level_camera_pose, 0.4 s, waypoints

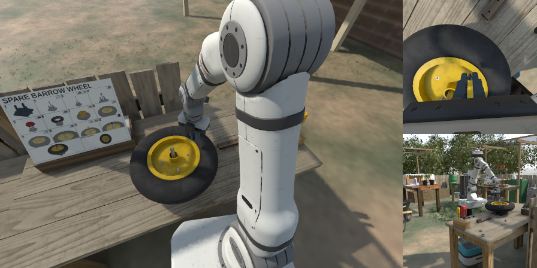R -27 557 463, 1 100 1, 91 -1 -42, 10. Base. Head -7 49. Camera 757, 0 75 66, 100 0 0
R493639366501600501591499458010 B500500500 E500500

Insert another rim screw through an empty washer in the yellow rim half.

R485650361501600501591500458007 B500500501
